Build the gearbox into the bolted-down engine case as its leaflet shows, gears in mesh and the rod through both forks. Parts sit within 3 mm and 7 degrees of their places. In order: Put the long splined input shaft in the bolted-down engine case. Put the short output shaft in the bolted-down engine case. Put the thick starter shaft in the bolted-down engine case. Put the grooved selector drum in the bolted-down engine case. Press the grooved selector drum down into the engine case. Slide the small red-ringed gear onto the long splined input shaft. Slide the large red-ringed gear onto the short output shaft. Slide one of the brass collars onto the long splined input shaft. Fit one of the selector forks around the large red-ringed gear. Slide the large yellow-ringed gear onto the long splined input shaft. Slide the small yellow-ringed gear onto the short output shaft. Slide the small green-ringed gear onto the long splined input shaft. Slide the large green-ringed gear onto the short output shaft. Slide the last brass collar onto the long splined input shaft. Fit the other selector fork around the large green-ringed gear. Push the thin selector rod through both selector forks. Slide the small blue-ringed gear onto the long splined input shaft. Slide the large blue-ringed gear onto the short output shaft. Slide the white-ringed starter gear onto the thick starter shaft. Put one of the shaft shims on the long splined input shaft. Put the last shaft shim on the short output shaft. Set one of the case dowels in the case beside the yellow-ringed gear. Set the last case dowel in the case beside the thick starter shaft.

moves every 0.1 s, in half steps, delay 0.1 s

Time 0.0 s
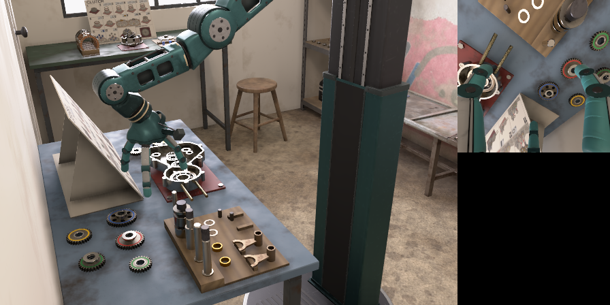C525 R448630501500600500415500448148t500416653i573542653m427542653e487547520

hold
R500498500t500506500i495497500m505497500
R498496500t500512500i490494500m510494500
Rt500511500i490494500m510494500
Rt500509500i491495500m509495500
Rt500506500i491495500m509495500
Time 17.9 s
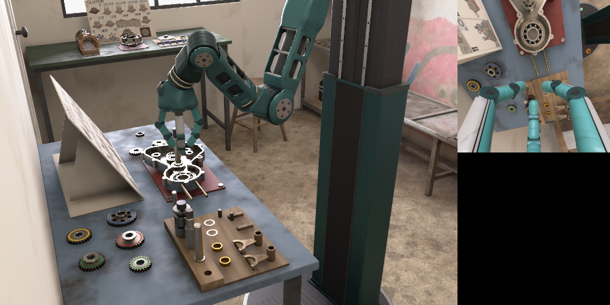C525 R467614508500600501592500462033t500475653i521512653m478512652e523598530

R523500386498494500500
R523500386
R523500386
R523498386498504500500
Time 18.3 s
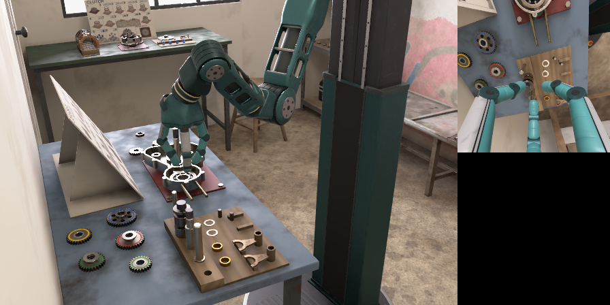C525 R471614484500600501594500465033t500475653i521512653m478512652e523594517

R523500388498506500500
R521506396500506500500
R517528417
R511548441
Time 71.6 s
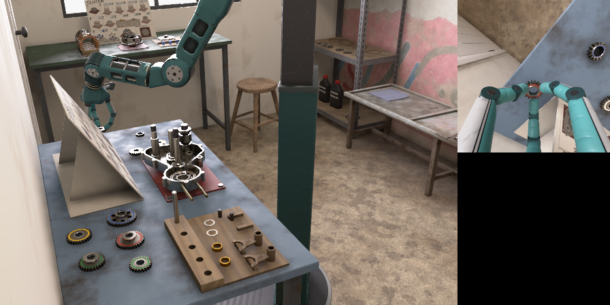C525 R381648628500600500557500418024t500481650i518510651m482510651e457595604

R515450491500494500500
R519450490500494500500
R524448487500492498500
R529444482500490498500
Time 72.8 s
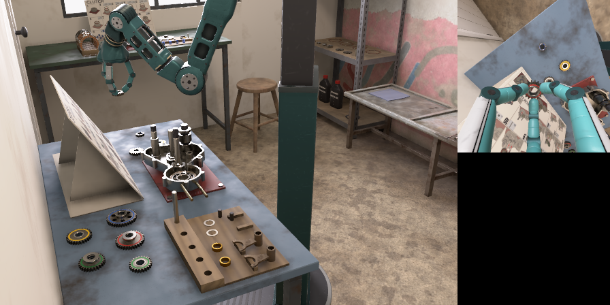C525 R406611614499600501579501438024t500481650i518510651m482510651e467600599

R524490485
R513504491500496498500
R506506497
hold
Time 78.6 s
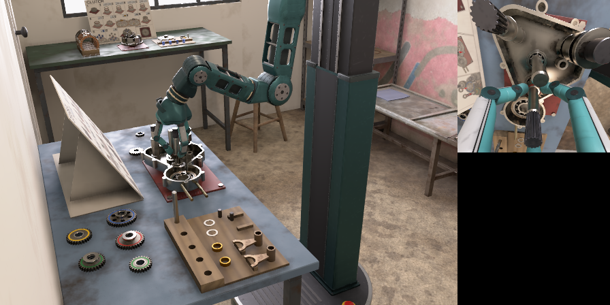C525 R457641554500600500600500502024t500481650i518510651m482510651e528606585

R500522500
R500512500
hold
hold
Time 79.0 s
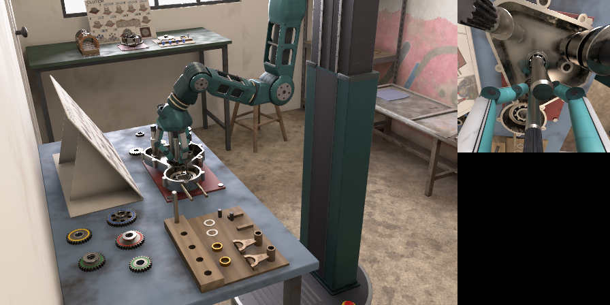C525 R457645554500600500600500502024t500481650i518510651m482510651e530606586

hold
R500500500t500510495i482490490m517490490
Rt500498500i496498498m503498498
Rt500490502i507504501m493504501
Rt500488503i509505502m491505502
Rt500488503i510505502m491505502
Rt500495501i504503501m496502501
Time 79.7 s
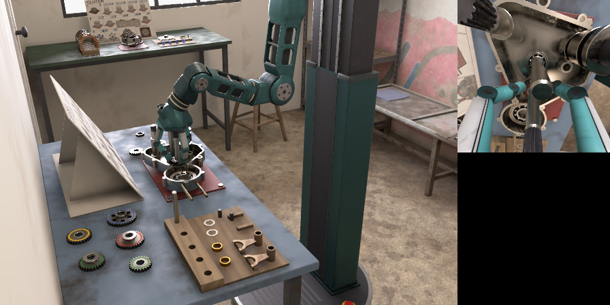C525 R457645554500600500600500502036t500473652i522513652m478513651e530606586

Rt500500499
R500498500t500502500
R500484500
R500466500
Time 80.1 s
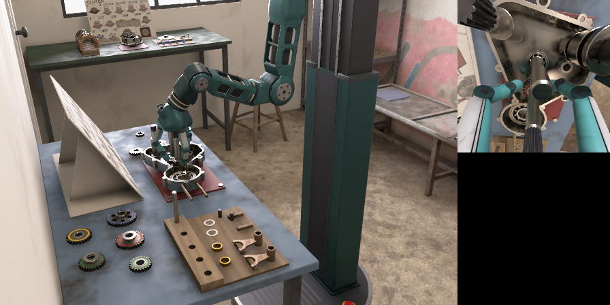C525 R457645554500600500600500502045t500469653i527515653m474515652e530606586

R500440500
R500418500
R500406500
R500404500
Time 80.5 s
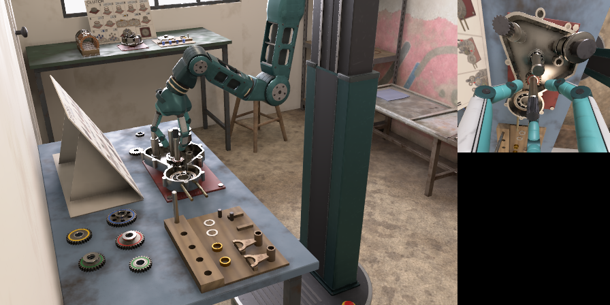C525 R457631554500600500600500502044t500470653i527515653m474515652e527605584

R500418500
R500438500
R500464500
R498484500
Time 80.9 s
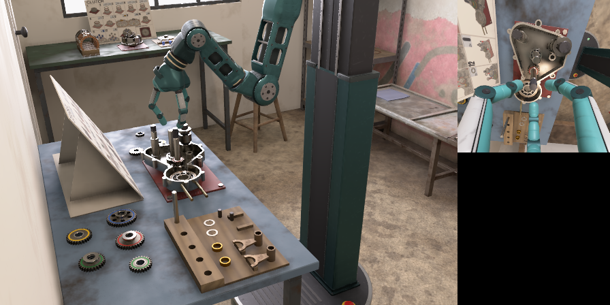C525 R457616554500600500600500502044t500470653i527515653m474515652e518603579

R500506500
R500518500
R502516500
R500506500
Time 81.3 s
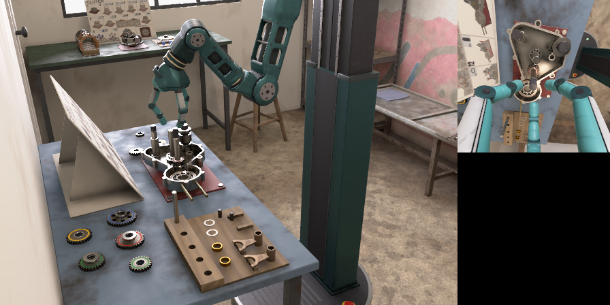C525 R457617554500600500600500502044t500470653i527515653m474515652e518603579

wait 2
Rt500497501i502501501m498501501
Rt500484504i513508504m487508504
Rt500469504i530517504m470517504
Rt500459500i539522500m460523500
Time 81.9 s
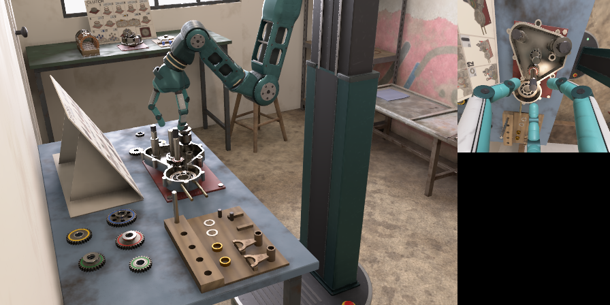C525 R457617554500600500600500502063t500460656i534520656m466520655e518603579

Rt500463496i533519496m466519496
hold
Rt500489497
hold
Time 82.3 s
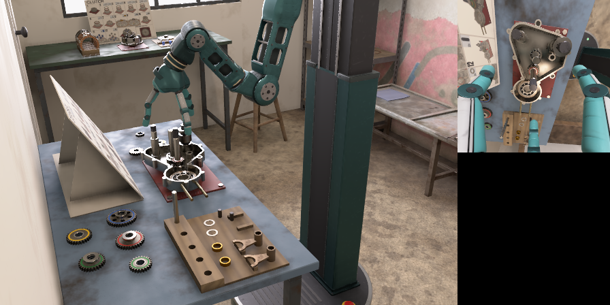C525 R457617554500600500600500502148t500418653i571541654m428541653e518603579

Ri501501499
hold
B501500504
Rt500501500 B505500516
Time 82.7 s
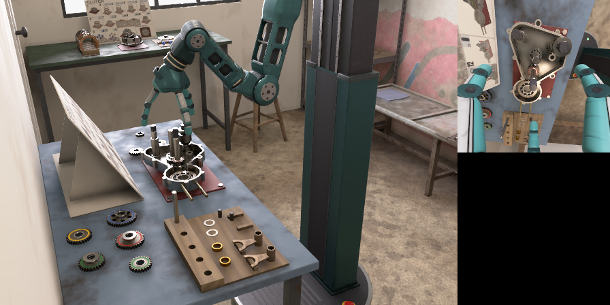C525 R457617554500600500600500502148t500415652i573542653m427542653e518603579

B511500533
R497502496500498500500 B517501550
R497502494 B521501562
B523501570
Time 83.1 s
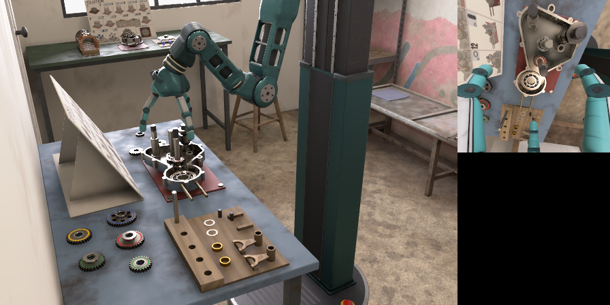C525 R458617542500600499599500513148t500416653i573542652m427542653e516603574

B524502572
B523502570
B521501561
B517501548
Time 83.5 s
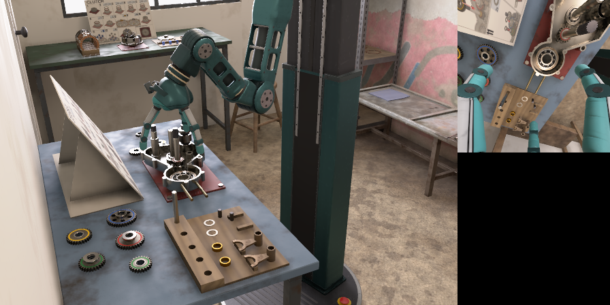C525 R463617519500600500594500533148t500416653i573542652m427542653e514603562

B511501533
B505500515
R501498504
R501498506
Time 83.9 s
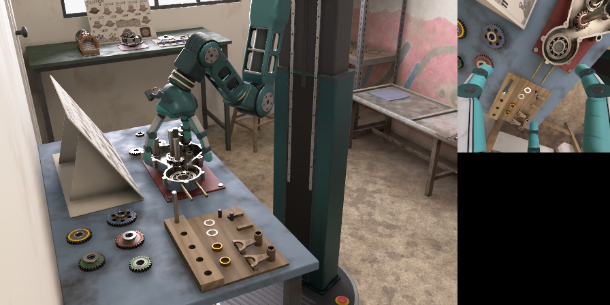C525 R466617509500600500591500540148t500416653i573542652m427542653e513603555

hold
hold
hold
hold
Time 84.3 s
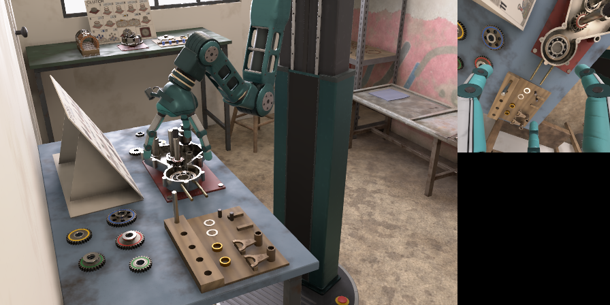C525 R466617510500600500592500540148t500416653i573542652m427542653e513603556

hold
R495492493t500502500i498499500m502499500
R484490481t500508500i493496500m507496500
R466504460t500512500i490494500m510494500
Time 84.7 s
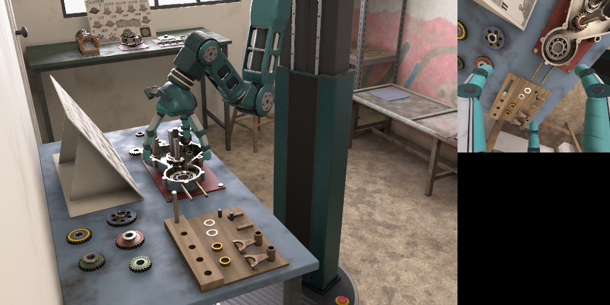C525 R465616509500600500592500540148t500418653i571541653m429541653e513603555

R452524442t500510500i490494500m509495500
R441536428500502500500t500508500i490494500m509495500
R436542423t500505500i490494500m509495500
R434546423t500505500i490494500m509495500
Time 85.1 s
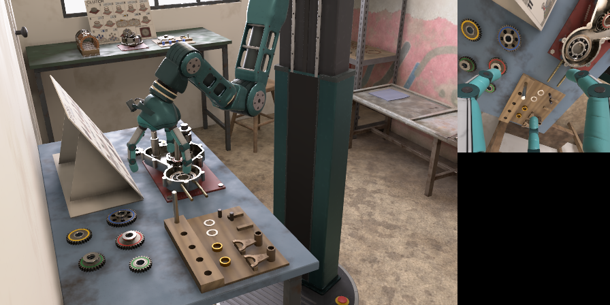C525 R455621497501600500592499539120t500431653i558534653m441534653e507600548

R436550423t500506500i490494500m509495500
R439558426498502502500t500507500i490494500m509495500
R445566433t500508500i490494500m509495500
R458570449t500508499i490494498m509495499
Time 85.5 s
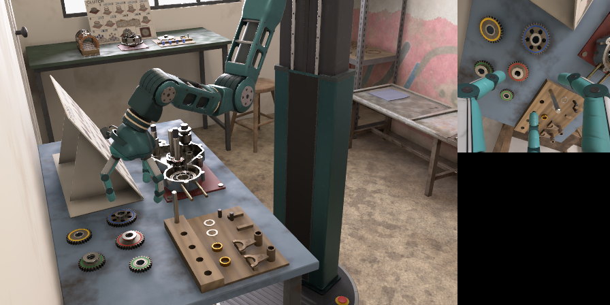C525 R442633482501600501592499539097t500439653i546526653m452528653e499593538

R471568465t500508500i490494493m510494498
R484556481t500509500i490494489m510494493
R492540491t500509500i489494486m510494489
R497524496t500511495i491495490m511494486
